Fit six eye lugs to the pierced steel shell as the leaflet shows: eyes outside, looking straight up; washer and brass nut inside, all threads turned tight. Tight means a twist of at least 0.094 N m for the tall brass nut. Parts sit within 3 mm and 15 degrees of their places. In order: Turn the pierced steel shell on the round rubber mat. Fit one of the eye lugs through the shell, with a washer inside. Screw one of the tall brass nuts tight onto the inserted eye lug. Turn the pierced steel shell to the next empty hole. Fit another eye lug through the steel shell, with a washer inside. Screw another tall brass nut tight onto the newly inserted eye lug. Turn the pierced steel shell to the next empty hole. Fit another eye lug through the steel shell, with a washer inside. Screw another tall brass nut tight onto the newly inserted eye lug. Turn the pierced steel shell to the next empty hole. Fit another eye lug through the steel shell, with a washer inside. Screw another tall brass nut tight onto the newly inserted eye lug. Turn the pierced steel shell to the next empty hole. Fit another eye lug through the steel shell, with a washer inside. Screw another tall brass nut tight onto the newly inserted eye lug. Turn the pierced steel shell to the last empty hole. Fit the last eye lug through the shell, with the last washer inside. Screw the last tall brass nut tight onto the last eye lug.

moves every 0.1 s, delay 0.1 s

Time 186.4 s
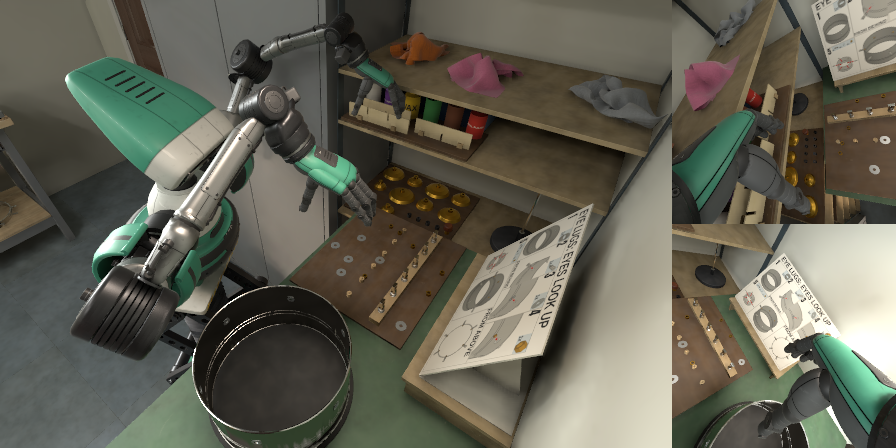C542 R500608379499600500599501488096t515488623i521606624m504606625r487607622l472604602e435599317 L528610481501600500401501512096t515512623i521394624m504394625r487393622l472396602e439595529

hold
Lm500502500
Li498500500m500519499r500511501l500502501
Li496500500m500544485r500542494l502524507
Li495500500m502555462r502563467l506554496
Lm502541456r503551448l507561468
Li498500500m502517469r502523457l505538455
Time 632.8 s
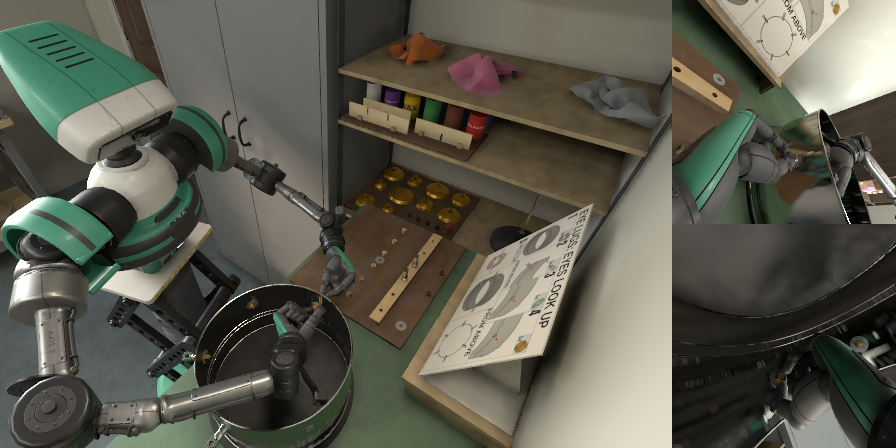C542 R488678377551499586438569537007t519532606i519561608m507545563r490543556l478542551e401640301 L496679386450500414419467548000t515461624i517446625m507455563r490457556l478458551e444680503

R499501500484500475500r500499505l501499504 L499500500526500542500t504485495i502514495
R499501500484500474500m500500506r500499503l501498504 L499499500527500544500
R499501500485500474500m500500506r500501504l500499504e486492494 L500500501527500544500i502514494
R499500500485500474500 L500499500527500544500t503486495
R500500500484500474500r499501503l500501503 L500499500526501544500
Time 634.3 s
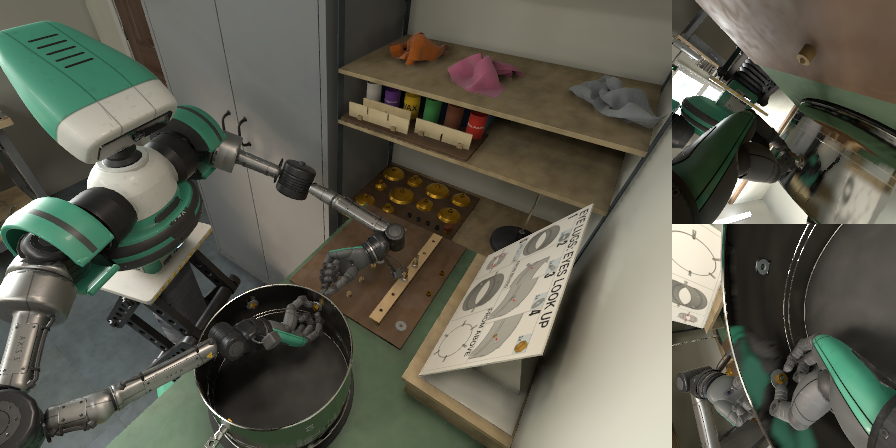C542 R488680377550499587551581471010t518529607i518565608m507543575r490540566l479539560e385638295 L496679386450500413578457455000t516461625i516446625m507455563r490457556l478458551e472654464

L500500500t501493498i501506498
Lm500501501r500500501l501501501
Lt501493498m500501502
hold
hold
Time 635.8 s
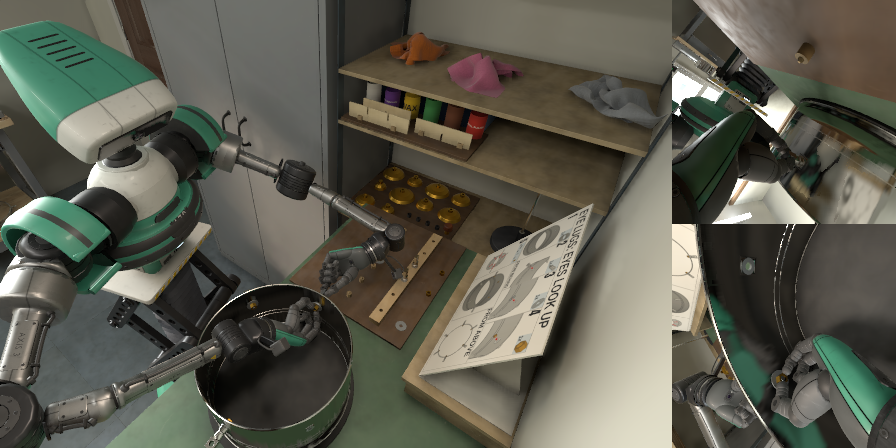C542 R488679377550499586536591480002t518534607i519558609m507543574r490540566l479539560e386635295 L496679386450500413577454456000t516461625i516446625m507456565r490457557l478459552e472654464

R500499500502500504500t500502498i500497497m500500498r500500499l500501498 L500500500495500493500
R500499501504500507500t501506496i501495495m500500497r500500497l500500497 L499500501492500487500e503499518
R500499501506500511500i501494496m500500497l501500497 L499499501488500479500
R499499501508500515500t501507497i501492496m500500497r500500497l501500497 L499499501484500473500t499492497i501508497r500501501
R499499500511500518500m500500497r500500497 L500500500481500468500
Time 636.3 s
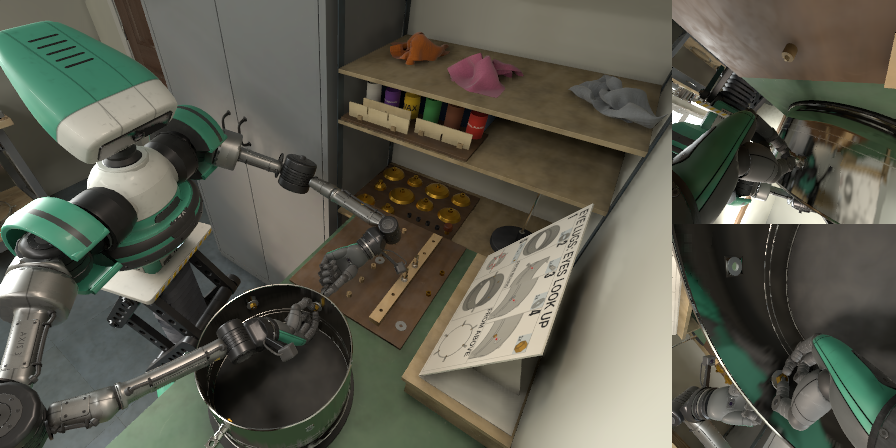C542 R488679377551500586524596486001t518534605i518558608m507543571r490540563l479539557e388634296 L496679386450500413563431464000t516461625i516446625m507456565r490457557l478459552e472654472

R500499500512500519500m500500497l500500498 L500500500479500465500t499490497i501509497r500500499
R500498501512500519500m500500497r500500497l500500498 L500500500477500463500t500489496i502510496m500500499
R499498501512500520500 L500499501477500462500t500488496i502512496l500499499
R500498501512500520500i502492496m500500497r500501497l500501498 L500499500478500463500t500487495i502513495
R500498501512499520500 L500499500478500463500t501485495i503515494m500499499e482510533
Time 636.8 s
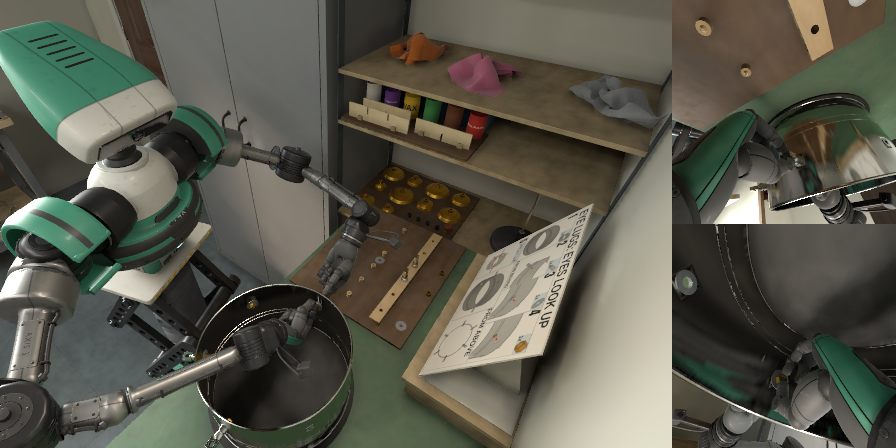C542 R488679377551500586488599507001t518534606i518558608m507543567r490540559l479539554e391636297 L496679386450500414505400497000t515460624i516446625m507455564r490457557l478458552e468658491

R500498501512499520500m500500497l500501498 L499499500477500463500
R500498501512500520500m500501498r499501499l500501499 L499499500477499463500r500499499
R500498500512500520500 L499499500477499463500
R500498501512500520500 L499499499477499463500
R500498501512500520500i501491495m500501499r500501499l500501499 L500498499476500463500
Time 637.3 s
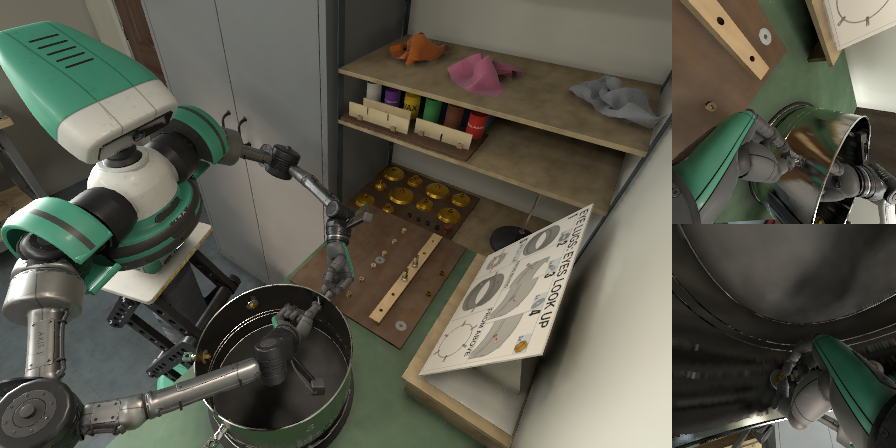C542 R488678377550500587454585527001t518535605i519558609m507544564r490542557l478541552e397638299 L496679386450501414442425533000t516460625i518446626m507455563r490457556l478458551e457665504

R501498500512500519500e513503506 L500498499476500464500
R501499500511500518500 L499499499478499466500
R500499500509500516500 L499499500481499470500
R500498501507500513500 L500499500485499476500
R500498500505500509500 L500500500488500483500
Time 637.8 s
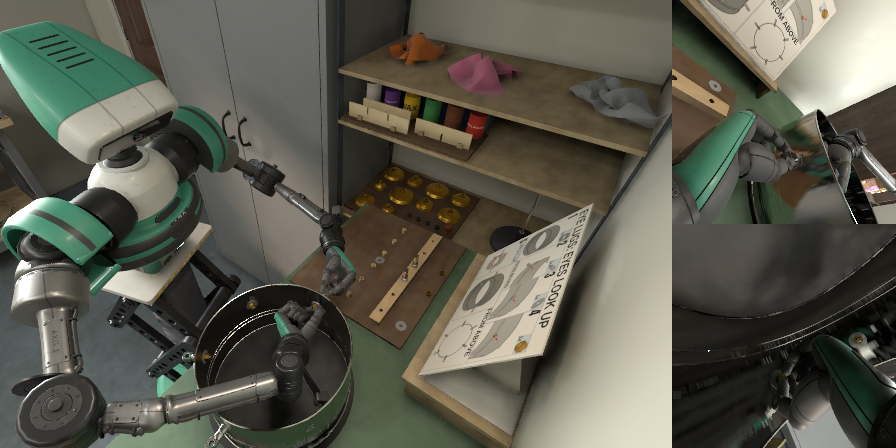C542 R488678377550500587430559540002t518535605i519558609m507545563r490542556l478542551e403641302 L496679386450501414414486550000t515460624i518446626m507455563r490457556l478458551e443680503

R500499501503500505500t500505498r500501500 L500500500493500491500
R500499501
Lt503486495
hold
hold
hold
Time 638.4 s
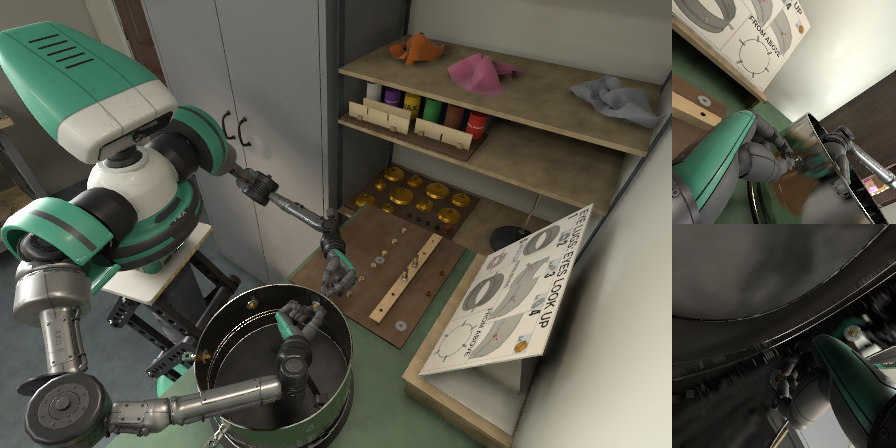C542 R488678377550500587427553543002t518535605i519558609m507545563r490543556l478542551e404642303 L496679386450500413413500550000t515460624i518446625m507455563r490457556l478458551e438686497

R499499500t500504499i501492495 L499499500501500502500
R499499500499500498500t500502499i500496498 L499499500502500504500
R499499499497500495500t500499500i500501500 L499499500505500508500t504486495
R499499499494500491500 L499499500508501514500e517481516
R499500500491500486500t500498500i500502500 L498499499513501523500
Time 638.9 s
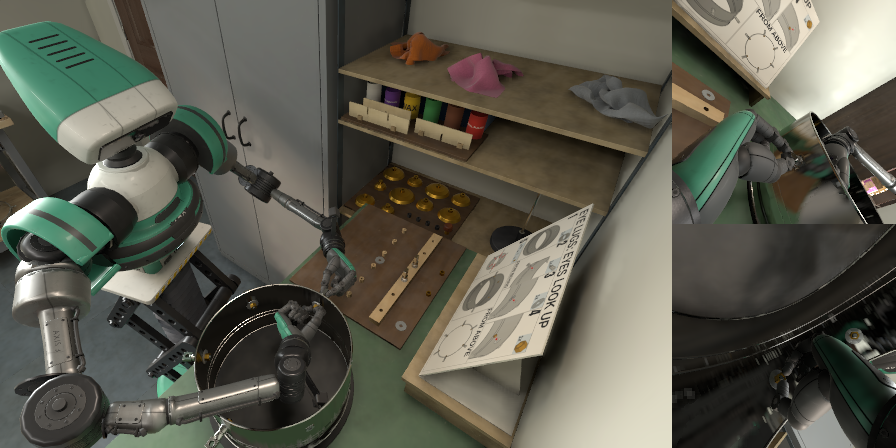C542 R488678377550499587429558541002t518534605i519559608m507545563r490543556l478542551e403641302 L496679386450500413414490550000t515460625i518446625m507455563r490457556l478458551e439685499

R500501501489500481500t500497500i500502500 L498500500519501531500
R500501500487500477500t500495501i500505500m500500501 L498501500523500537500
R500501499485500475500i499506499m500499505r500500503l500499501 L499500500526500541500
R499501499484500474500m500498507r500498506l501498505 L500500500527500544500
R499501500484500474500t499500500i499501499m500498508r500499504l500498504e485491493 L500499500527500544500t505486494
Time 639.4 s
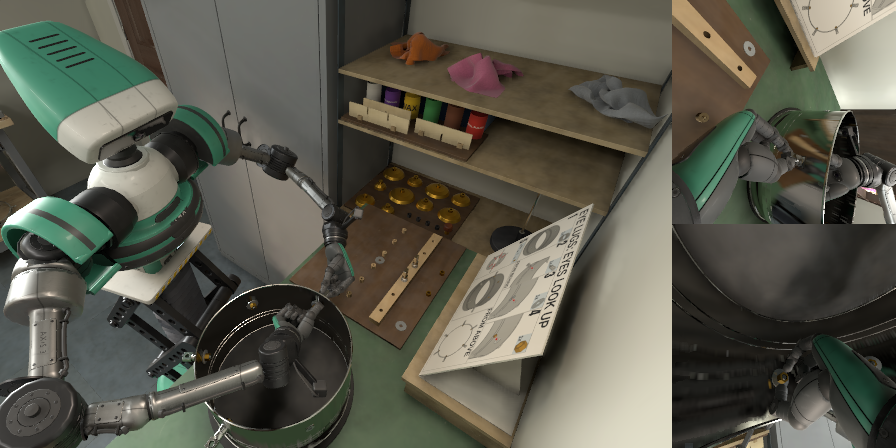C542 R488678377550499587458587525010t518529606i518565608m507544566r490543558l478541551e398639299 L496679386450500413441427535000t515460625i518446625m507455563r490457556l478458551e454667507

R499501500484500474500t499500500m499500506r500498505l501499506 L500499500527500544500
R500500501484500474500r500498503 L500499500527501544500
R500501500484501474500i500499500m500501502r500498503l501500504 L500499500526501544500
R500501500484501474500r500500502l500500502 L500499500526501544500
R500501500484500474500m500500501r500500502 L500499499526501544500
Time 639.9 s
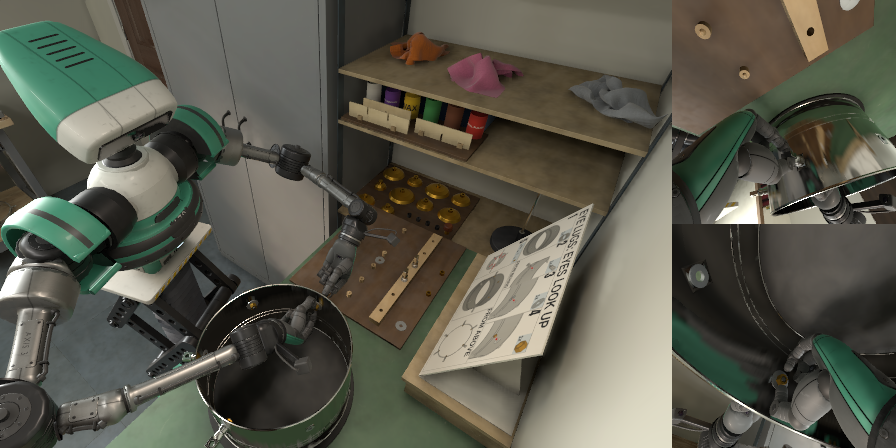C542 R488679377550500586504600498010t517529606i518565607m506544573r490540564l479539559e391636296 L496679386450500413514401492000t516460624i519446625m507455563r490457556l478458551e467658493

R500501500485500474500 L500499499526501543500
R500501500486500476500 L499499499524500540500
R500501500487500479500 L499499499521500536500
R500500500490500483500 L499499499515500528500
R500500500493500488500 L499499499510500519500
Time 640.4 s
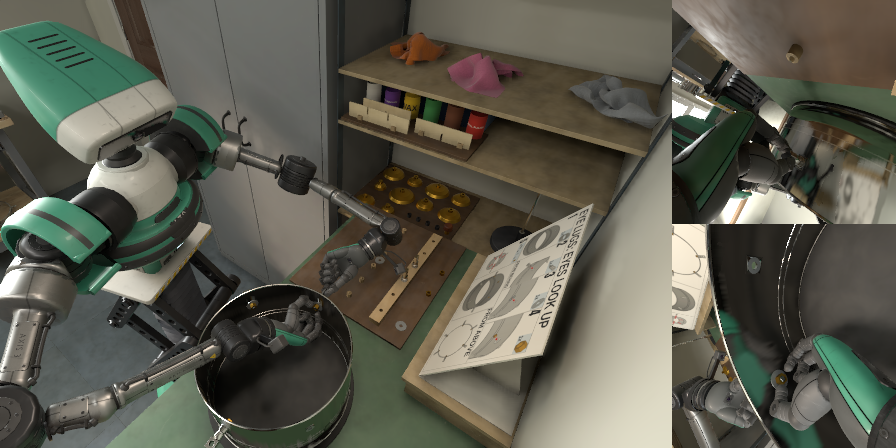C542 R488680377550500587544586475010t517529606i518565607m506544574r490540566l479539559e386636295 L496679386450501413572445458000t516460624i519446625m507455563r490457556l478458551e472654470

R500500499496501494500 L499500500506500510500
L500500500t503488496i500512495
Lt502492498i499507497
Lt501493498i499506498m500501500r500501501
Li500505498m500501501l501501501
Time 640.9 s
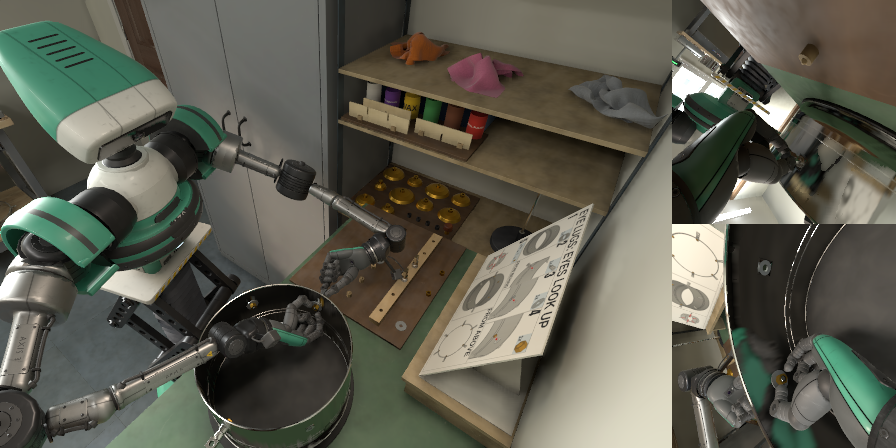C542 R488680377551500586551581470010t517529606i518565607m506544574r490540566l479539559e384639296 L496679386450500413578458455000t516461625i517446625m507455563r490457556l478458551e472653463

hold
R500499500502500502500 Li501506498m500500501r499500501
R500499501507500511500
R500499501511500519500e509484499
R500499500513500523500e507492500
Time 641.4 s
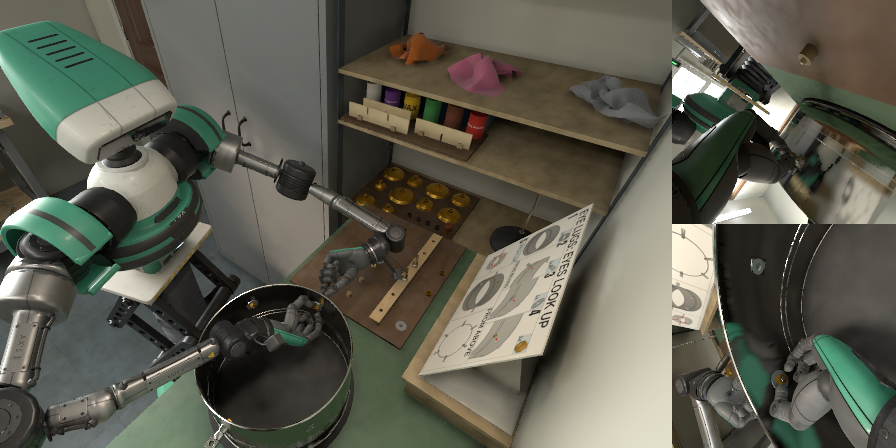C542 R488679377551499586542587476010t517529606i518565607m506544574r490540566l479539559e386637295 L496679386450500413578458455000t516461624i516445625m507455564r490458558l479459552e472653463

R499499501510499516500
R499498501505499507500
hold
hold
hold
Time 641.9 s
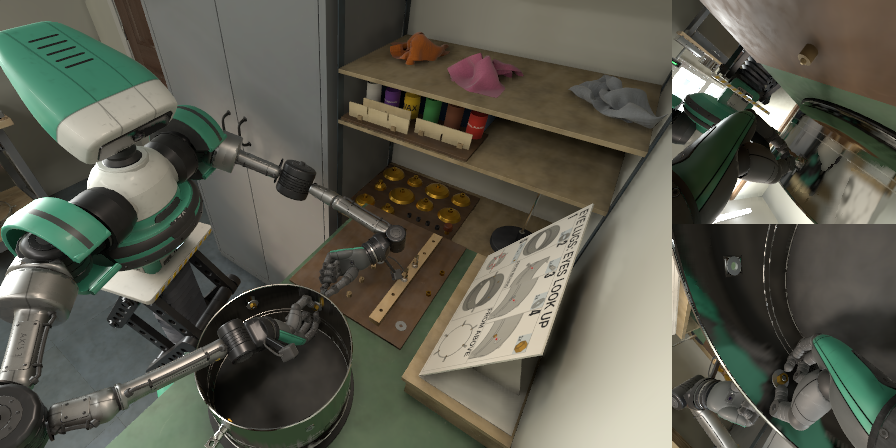C542 R488679377550499586525596486010t517529606i518565607m506544574r490540566l479539559e388636296 L496679386450500413578458455000t516461624i516445625m507455564r490457558l479459552e472653463

Rt500502500i500498500 L500500500499500499500
R500500500500500501500t500505500i500495500 L500500500498500498500
L500500500498500497500
R500500501501500501500i500495500
R499500501501500502500i500495500 L500499500499500498500t500493498i501507498m500500501l500500501
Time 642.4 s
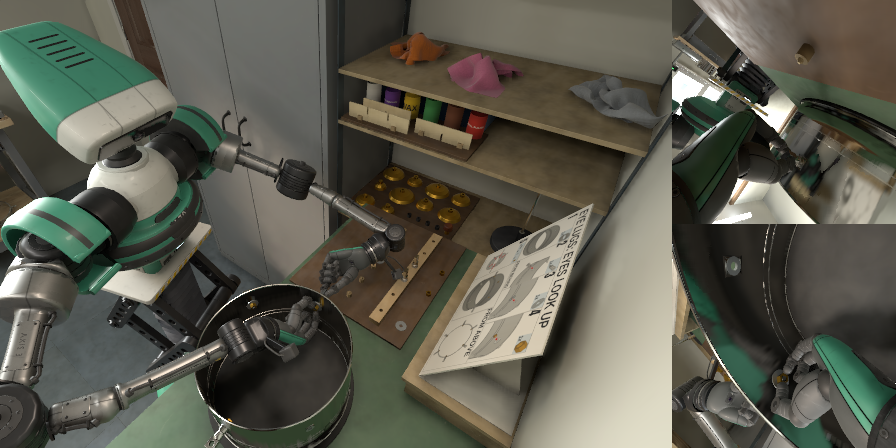C542 R488679377550500586524596486004t517533606i518561608m506543574r490540566l479539559e388635296 L496679386450500413577454455000t516461624i516445625m507455564r490457558l479459552e472653464

R499500500501500502500t500501500 L500499500498500497500
R500499500502500504500t500499499i500499499 L499499500495500492500e502498513
R500499500504500506500t501502498i501497497m500500498r500501498l500500498 L499500500492500487500
R500499500506500509500t501506496i501494496m500500497r500500497 L500500501488500479500
R500499501508500513500t501506497m500500497r500500497l501500497 L500500501484500473500
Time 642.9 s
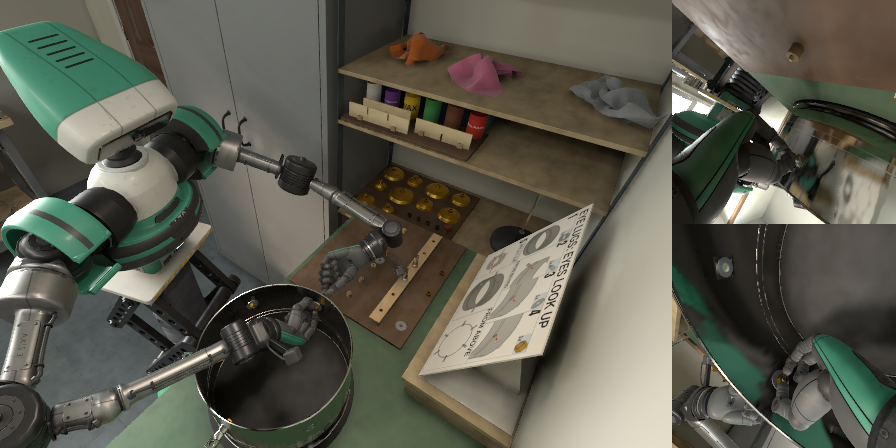C542 R488679377550500586517598491002t517533605i518559607m506544573r490540565l478539558e388636296 L496679386450500413569440460000t516461625i516446626m507455565r489457558l478459553e473653469

R499498501509500516500t501507498i502492497m500500497r500500497 L499499501480500468500t500492497i501507497
R499498501510500517500m500500497r500500497l501501498 L500499501478500465500t500490497i502509497m500500499l501500499
R500498500511500518500m500500497r500500497l500500498 L500499500478500463500t500489496i502510496r500500499
R500498500511500518500t500506497m500500497r500500497l500500498 L500500500478499462500t500488496i502512496m500500498r500500498l500499499e487507538
R500498501511500518500 L499499500477499462500t500487496i502514495l500499499
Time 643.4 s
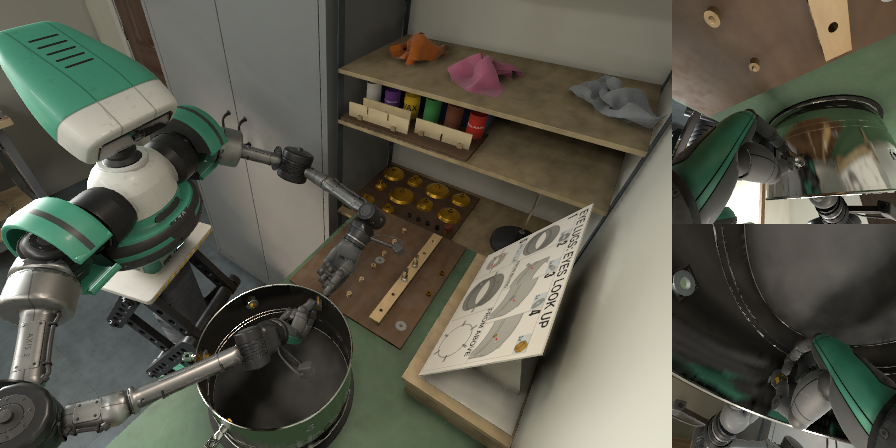C542 R488679377551500586487599508001t518535606i520558608m506544568r490540560l479540555e391637297 L496679386450500414519402489000t516461624i517446625m507455564r490458557l479459552e469656487

R501498501511500518500i500492495m500500497r500501497l500501498 L499499500477500463500t500486495i502515494r500499499
R501499501511500517500 L499499500477500463500
R501498501511500517500m500500497l500501498 L499499499477500463500
R500498501510500518500 L499499499477499463500
R500498501510499518500m500501498r499501499l500501499 L499499499477499463500e478518515
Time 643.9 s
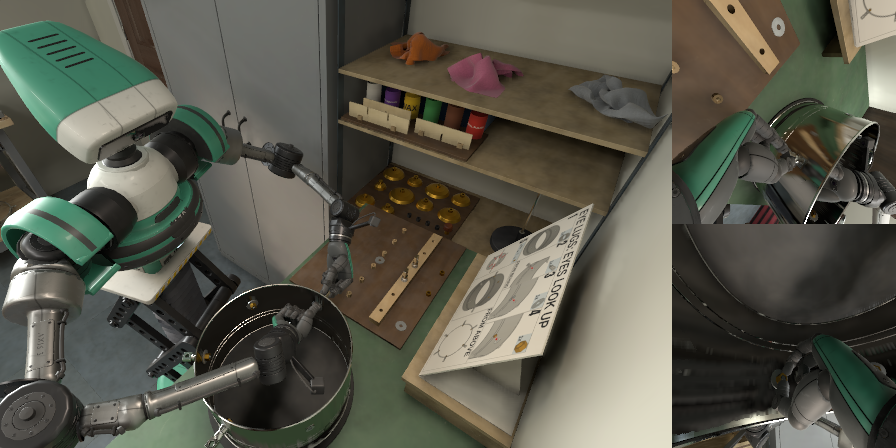C542 R488678377551499586457586526001t518535605i518559608m506544564r491541557l478541552e396639299 L496679386449500414453416527000t516460624i516446625m507455563r490457556l478458551e460663503

R500498501511500518500 L499499500477499463500
R500498501511500517500e511503505 L499498499477500464500
R500498501510500516500t501505498i502491495r500502499 L500498499478500466500
R500498500509500514500 L500499499480500470500
R500499501507500512500 L500500500484499477500
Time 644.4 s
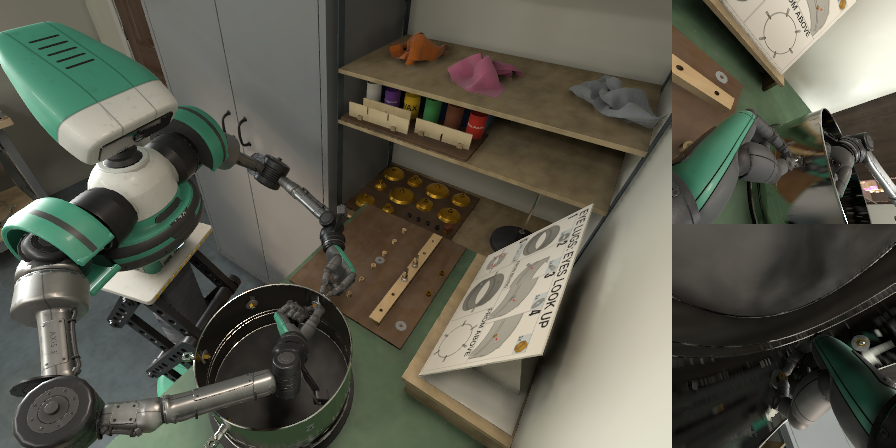C542 R488678377550500586433563540001t518535605i518559608m506545562r490543556l478542551e402641301 L496679386449501414416476549000t515460624i516446625m507455563r490457556l478458551e447676505

R500499500505500508500 L500500500489499483500
R500499501502500504500 L500500500494500491500t501487495i502513495
L499499500497500497500t501488496i502511496
Lt500493498i501507498
Lt500491497i501509497
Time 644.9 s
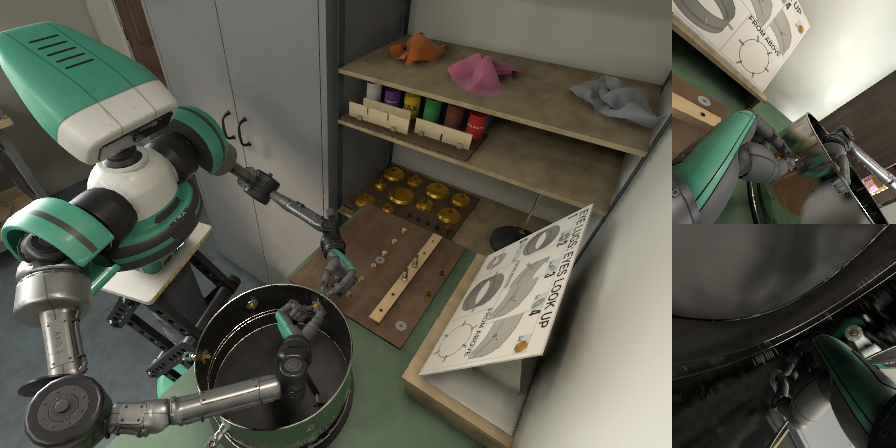C542 R488678377551500586427553543001t519535605i519558608m506545562r490543556l478542551e404643303 L496679386450500413413500550000t515461624i516446625m507455563r490457556l478458551e438686498

Rt499504499i501493496 Lt501489496i502511495
R500499500t500501500i500498499 L499500500501500502500t501487496i502513495
R499499500499500498500t500499500i500501500 L499500500502500504500t501486495i502514495
R499499500497500495500t500498500 L499499500505501508500t502485495i503514495
R499500500494500491500t500497500i500502500 L499499499508501514500t501488496i502512495
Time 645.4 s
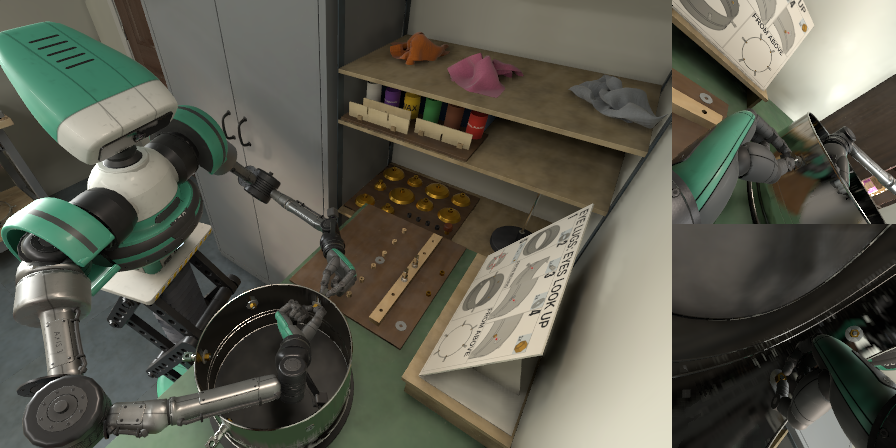C542 R488678377551499586428555543002t519535605i519559608m506545562r490543556l478542551e403643303 L496679386450500413413496550000t515461624i516446626m507455563r490457556l478458551e439685499

R500500500491500486500t500497500i500503500 L499499499514501523500t501489496i502511495
R500500500489500481500t500496500i500505500 L498500500519501531500t501488496i501512495
R499501499487500477500t500498500 L499500500523500537500t503486495i502513495
R499501499485500475500 L499501500526500541500t503485495i502514495
R499501500484500474500t499499501i499501500m500499505r500498504l501498502e486490493 L499500500527500543500
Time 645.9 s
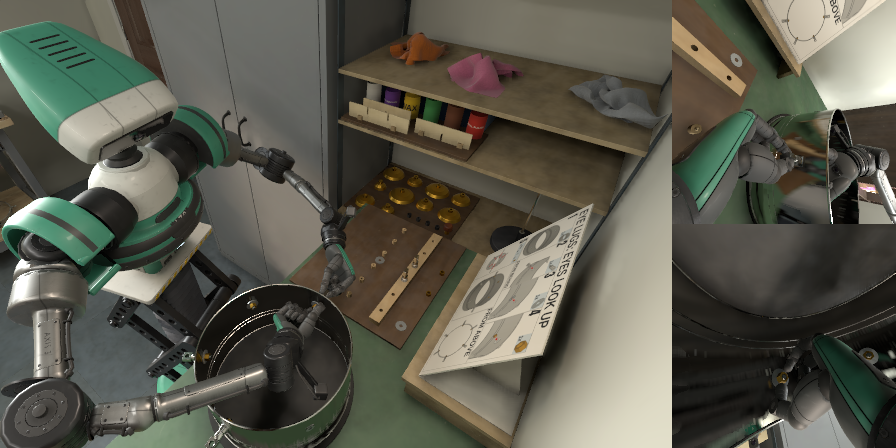C542 R488678377551499586450581530009t519530605i519565608m506545562r490543556l478542551e399641300 L496679386450499414430441541000t514460624i516446625m507455563r490457556l478458551e452670507

R499501500484500474500m500499506l500499503 L500500500527500544500
R499500500484500474500m500501507r500498507l501498506 L500499500527500544500
R499501500484500474500m500500506r500500504 L499499500527501544500e525482469
R500501500484500474500m500500505r500500502l500500503 L499499500527501544500
R501501500484500474500m500499504r500500502l500500502 L500499500526501544500
